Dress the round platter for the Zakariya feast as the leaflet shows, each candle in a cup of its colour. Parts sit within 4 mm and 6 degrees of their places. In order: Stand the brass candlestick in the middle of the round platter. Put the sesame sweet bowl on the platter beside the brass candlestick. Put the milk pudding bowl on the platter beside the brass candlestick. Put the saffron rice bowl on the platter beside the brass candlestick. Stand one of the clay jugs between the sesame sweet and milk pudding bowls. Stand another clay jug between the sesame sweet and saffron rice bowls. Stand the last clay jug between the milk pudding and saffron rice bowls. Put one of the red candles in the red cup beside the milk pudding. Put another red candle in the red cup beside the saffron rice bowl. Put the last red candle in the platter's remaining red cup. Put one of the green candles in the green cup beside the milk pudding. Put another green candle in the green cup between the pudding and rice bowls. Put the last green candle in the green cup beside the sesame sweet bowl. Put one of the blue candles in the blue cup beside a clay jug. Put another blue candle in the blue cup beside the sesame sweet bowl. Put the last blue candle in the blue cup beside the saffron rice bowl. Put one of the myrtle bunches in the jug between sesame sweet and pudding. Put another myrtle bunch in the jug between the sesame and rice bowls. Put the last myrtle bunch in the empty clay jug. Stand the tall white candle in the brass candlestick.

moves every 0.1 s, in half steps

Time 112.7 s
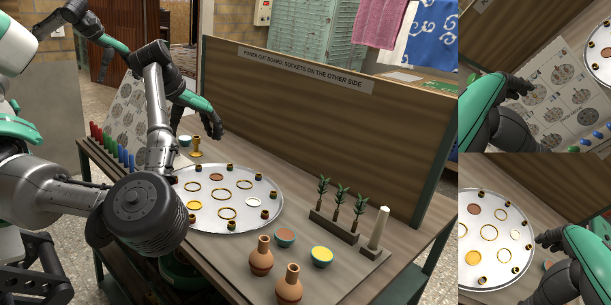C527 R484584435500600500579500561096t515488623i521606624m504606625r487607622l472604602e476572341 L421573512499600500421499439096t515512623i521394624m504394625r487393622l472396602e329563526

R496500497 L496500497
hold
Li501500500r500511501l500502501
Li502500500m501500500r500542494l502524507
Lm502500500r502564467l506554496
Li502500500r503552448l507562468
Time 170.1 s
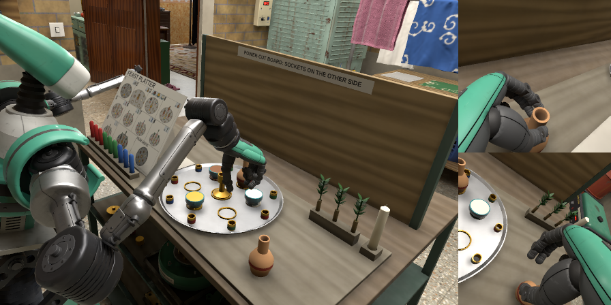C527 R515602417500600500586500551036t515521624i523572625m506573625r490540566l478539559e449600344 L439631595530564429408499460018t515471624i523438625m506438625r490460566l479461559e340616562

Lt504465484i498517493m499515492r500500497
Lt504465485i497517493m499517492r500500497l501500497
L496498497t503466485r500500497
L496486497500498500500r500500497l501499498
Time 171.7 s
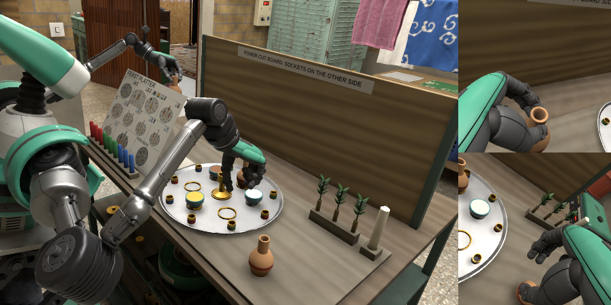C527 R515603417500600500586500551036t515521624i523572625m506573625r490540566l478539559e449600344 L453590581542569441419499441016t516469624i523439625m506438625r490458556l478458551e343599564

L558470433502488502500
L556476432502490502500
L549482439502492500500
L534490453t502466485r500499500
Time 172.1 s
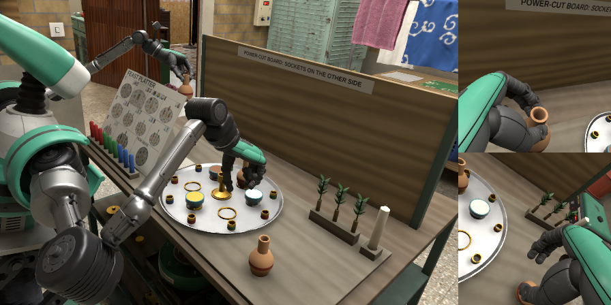C527 R515602416500600500586500551036t515521624i523572625m506573625r490540566l478539559e449600344 L467584566546570446424499435016t516469624i523439625m506438625r490458556l478458551e351596563

L521498469502496500500
L509500485
hold
hold
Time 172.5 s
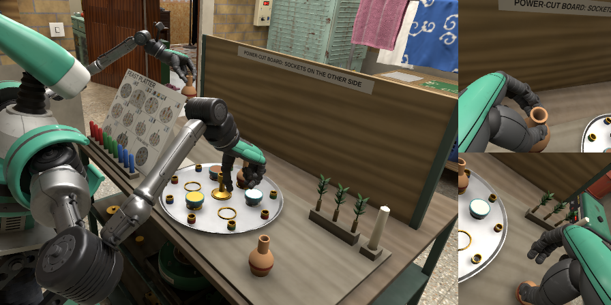C527 R515602417500600500586500551036t515521624i523572625m506573625r490540566l478539559e449600344 L469584563546571447425499434016t515469624i523439625m506438625r490457556l478458551e354595562

hold
L496500497
B500498500
B499491500
B497482500
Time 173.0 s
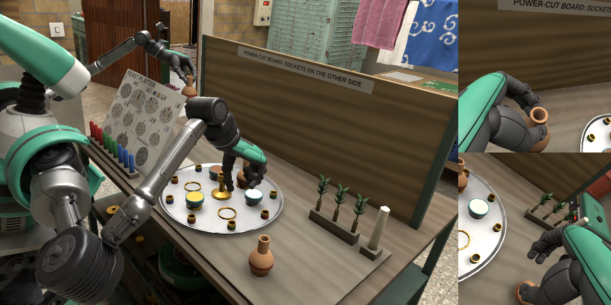C527 R515602415500600500586500551036t515521624i523572625m506573625r490540566l478539559e450600342 L470584562546571446425499434016t515469624i523439625m506438625r490457556l478458551e355595561

B495472500
B494464500
B493456500
B493451499
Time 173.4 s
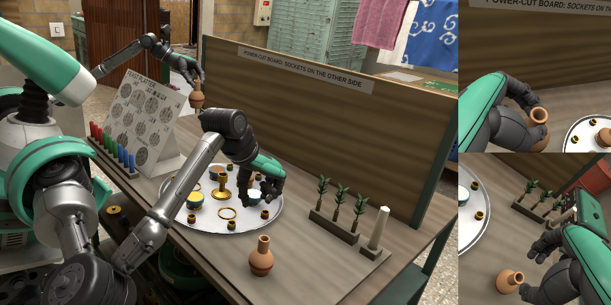C527 R525602400500600500586500551036t515521624i523572625m506573625r490540566l478539559e458600330 L479584547546571447425499434016t515469624i523439625m506438625r490457556l478458551e363595548

B492448499
B492447500
B492446500
B492448500
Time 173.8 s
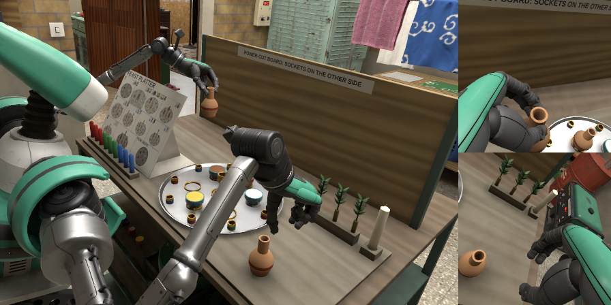C527 R536602383500600500586500551036t515521624i523572625m506573625r490540566l478539559e471600310 L491584530546571447425499434016t515469624i523439625m506438625r490457556l478458551e375595529

B492451500
B493456499
B493464498
B496472500
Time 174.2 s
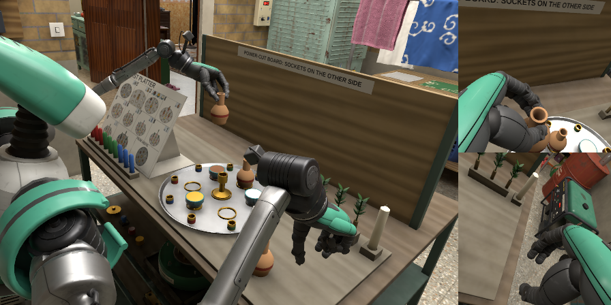C527 R546603363500600501586500551036t515521624i523572625m506573625r490540566l478539559e483600294 L501583510546571447425500434016t515469624i523439625m506438625r490457556l478458551e388595512

B498481501
B499490500
hold
hold
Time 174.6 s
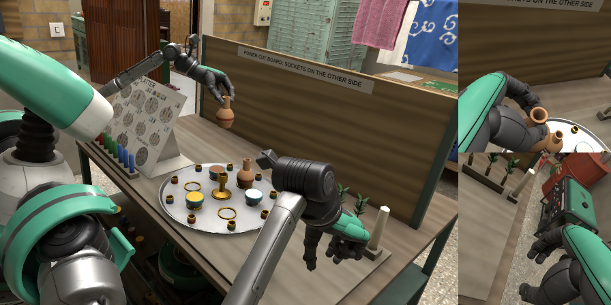C527 R549603361500600500586500551036t515521624i523572625m506573625r490540566l478539559e486600290 L504584508546571447425499434016t515469624i523439625m506438625r490457556l478458551e392595507

Lt502466484i498516494
hold
hold
hold
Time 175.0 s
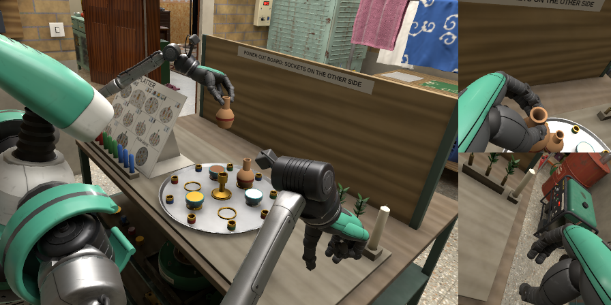C527 R549603361500600500586500551036t515521624i523572625m506573625r490540566l478539559e486600290 L504584508546571447425499434016t514469624i523439625m506437625r490457556l478458551e391595507

hold
hold
hold
L500500498
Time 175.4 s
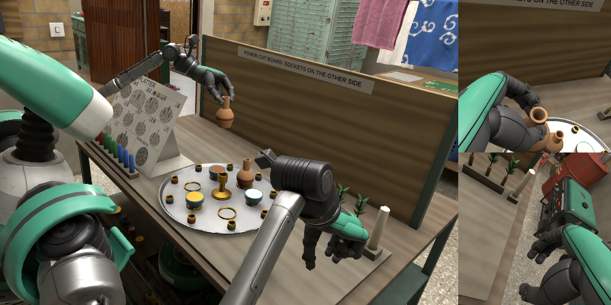C527 R549603361500600500586500551036t515521624i523572625m506573625r490540566l478539559e486600290 L504584508546571447425499434016t514469624i523439625m506437625r490457556l478458551e391595507

L500508486500498500500
L501520472500496500500
L499538455500492500500
L498552441500488500500t503467485m499518491
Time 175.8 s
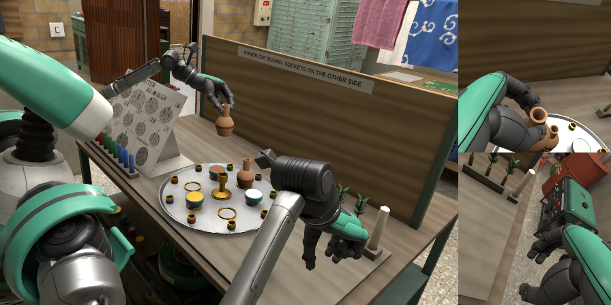C527 R549603361500600500586500551036t515521624i523572625m506573625r490540566l478539559e486600290 L504590501548571449428499431016t514469624i523439625m506437625r490457556l478458551e389598508

L488562437500486500500
L478566439500484500500
L464568451500482500500
L454570462498480500500
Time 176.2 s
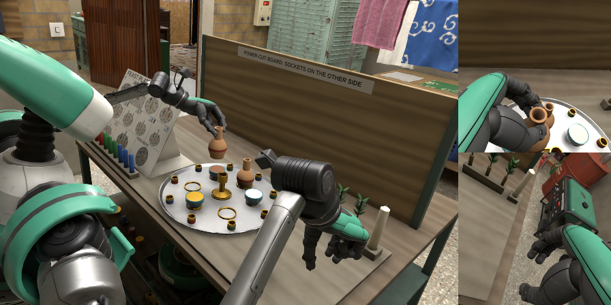C527 R549603361500600500586500551036t515521624i523572625m506573625r490540566l478539559e486600290 L500603490554571455436500423015t514469624i523439625m504438625r490457556l478458551e380603509

L442570472498480500500e437516500
L435570479500482500500e430512496
L436566483500484500500e432512493
L443562486500488502500
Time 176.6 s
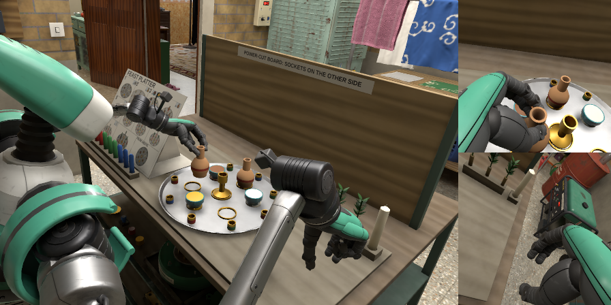C527 R549603361500600500586500551036t515521624i523572625m506573625r490540566l478539559e486600290 L485620485561570464449500414015t514469624i523439625m504438625r490457556l478458551e366607508

L461548491500492502500
L478534496
L490518498
hold
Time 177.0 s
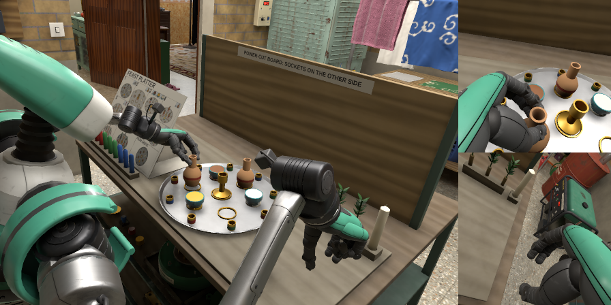C527 R549603361500600500586500551036t515521624i523572625m506573625r490540566l478539559e486600290 L481626485561571465451499413015t514469624i523439625m504438625r490457556l478458551e359609507

hold
hold
hold
L500498500500498500500
L502498502
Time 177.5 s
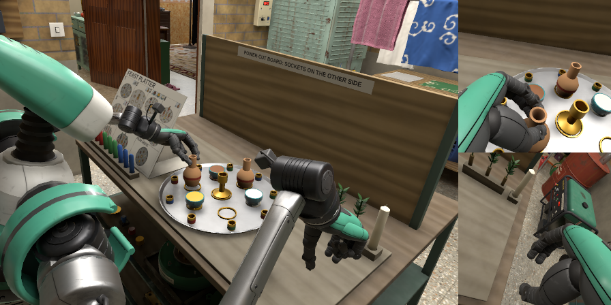C527 R549603361500600500586500551036t515521624i523572625m506573625r490540566l478539559e486600290 L481626485561571465452499412015t514469624i523439625m504438625r490457556l478458551e359609507

L504496503
hold
hold
hold
L499506496502500500500
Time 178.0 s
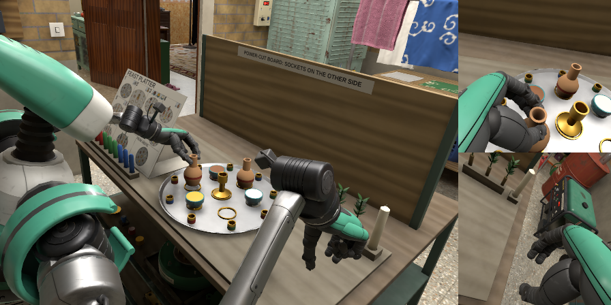C527 R549603361500600500586500551036t515521624i523572625m506573625r490540566l478539559e486600290 L481626485561571465452499412015t514469624i523439625m504438625r490457556l478458551e360609507

L499514492506500501500
L499516494
L500512498
L500508500
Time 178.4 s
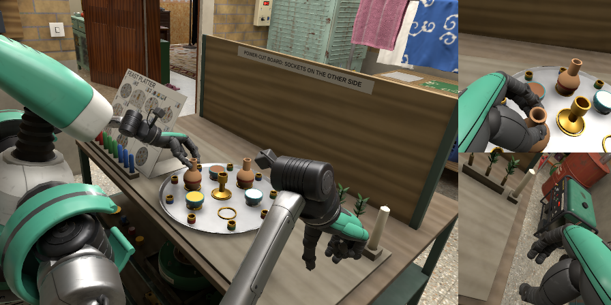C527 R549603361500600500586500551036t515521624i523572625m506573625r490540566l478539559e486600290 L481629484561572467452501412015t514469624i523439625m504438625r490457556l478458551e360610507

L500504498t501474490i498512496m501514493
Lt500491498i500504499m501505498
Lt500501500i500499500m499500500
Lt500501500i500499500m499499500
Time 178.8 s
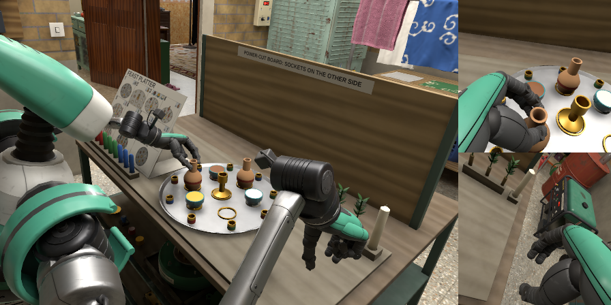C527 R549603361500600500586500551036t515521624i523572625m506573625r490540566l478539559e486600290 L481630484561572467452501412018t514470624i524438625m505437625r490457556l478458551e361610507

Lt500501500i500498500m499498500
Lt500501500i500498500m500498500
Lt500505500i500494500m500495500r500501501l500501501
Lt501508500i500492500m501491500r500502504l500500503
